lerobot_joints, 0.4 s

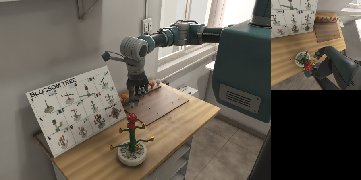R joints 82 2 -88 102 80 -103 152, 374 159 262, -31 34 -89, 52 -73 -45, 43, tips 15 18 124, 24 76 125, 6 76 125, -10 40 66, -21 39 60. Torso joints 816. Camera -97 619 703, 61 -61 -50, -70 -71 1
{"j1.pos": 82.0, "j2.pos": 2.4, "j3.pos": -88.1, "j4.pos": 102.0, "j5.pos": 80.1, "j6.pos": -103.3, "j7.pos": 151.8, "grip.pos": 45, "thumb_x.pos": 14.9, "thumb_y.pos": 18.0, "thumb_z.pos": 124.3, "index_x.pos": 24.0, "index_y.pos": 76.1, "index_z.pos": 125.1, "middle_x.pos": 6.2, "middle_y.pos": 76.0, "middle_z.pos": 125.0, "ring_x.pos": -9.9, "ring_y.pos": 40.4, "ring_z.pos": 66.1, "little_x.pos": -20.9, "little_y.pos": 38.8, "little_z.pos": 59.6, "t1.pos": 815.8}

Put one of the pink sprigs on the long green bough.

{"j1.pos": 80.2, "j2.pos": 17.5, "j3.pos": -87.1, "j4.pos": 109.2, "j5.pos": 74.7, "j6.pos": -100.8, "j7.pos": 159.7, "grip.pos": 46, "thumb_x.pos": 15.0, "thumb_y.pos": 16.8, "thumb_z.pos": 124.1, "index_x.pos": 24.2, "index_y.pos": 76.4, "index_z.pos": 125.1, "middle_x.pos": 6.2, "middle_y.pos": 76.4, "middle_z.pos": 125.3, "ring_x.pos": -9.9, "ring_y.pos": 40.2, "ring_z.pos": 66.5, "little_x.pos": -21.5, "little_y.pos": 38.9, "little_z.pos": 59.4, "t1.pos": 815.9}
